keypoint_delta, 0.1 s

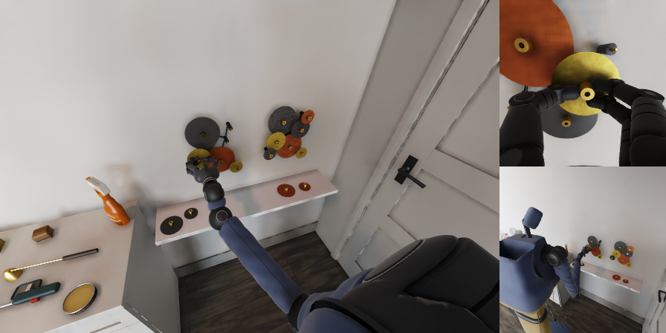R -242 543 758, -39 1 92, -92 -1 -39, 12, tips 0 -15 157, 15 22 160, -15 16 159. Base. Head -30 38. Camera 886, 0 61 79, 100 0 0

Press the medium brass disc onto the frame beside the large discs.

R501500499489500496510500505t500508496i500491496m500495497 B500500500
